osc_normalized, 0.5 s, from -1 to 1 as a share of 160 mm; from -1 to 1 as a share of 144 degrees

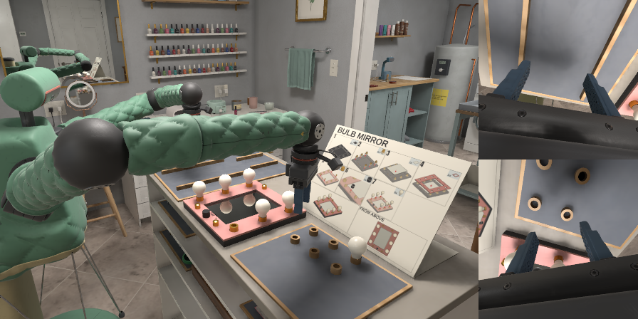R 758 -569 122, 0 0 -100, -74 -68 0, 60. L 610 7 132, 0 0 -100, 18 -98 0, 78. Base. Camera 308 -1269 552, 34 87 -35, 93 -37 -2

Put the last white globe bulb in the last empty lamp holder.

[0.173, -0.301, -0.020, 0.000, 0.000, 0.140, -0.10, 0.001, 0.000, 0.000, 0.000, 0.000, 0.000, -0.41, 0.000, 0.000, 0.000]
